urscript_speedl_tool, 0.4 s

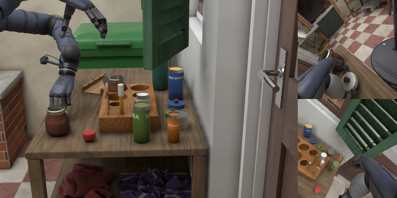R -196 239 1198, 0 100 0, 100 0 2, 96, tips 15 -12 123, 21 106 124, 4 106 125, -13 107 122, -28 104 102. L -328 560 1376, 0 100 0, 23 0 97, 43, tips 15 -16 124, 24 -73 126, 6 -74 125, -10 -40 60, -21 -40 54. Base. Camera 1321, -1 35 94, 100 1 0

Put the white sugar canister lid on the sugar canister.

speedl(in_tool([0.000, 0.000, 0.000, 0.00, 0.00, 0.00]), a=5) # right
rq_move(0) # right
set_thumb([0.000, 0.000, 0.000]) # right
set_index([0.000, 0.000, 0.000]) # right
set_middle([0.000, 0.000, 0.000]) # right
set_ring([0.000, 0.000, 0.000]) # right
set_little([0.000, 0.000, 0.000]) # right
speedl(in_tool([-0.101, 0.007, -0.183, 0.01, 0.00, -0.18]), a=5) # left
rq_move(181) # left
set_thumb([0.000, 0.000, 0.000]) # left
set_index([0.000, 0.000, 0.000]) # left
set_middle([0.000, 0.000, 0.000]) # left
set_ring([0.000, -0.003, -0.006]) # left
set_little([-0.002, -0.003, -0.007]) # left
set_base([0.000, 0.000, 0.000])
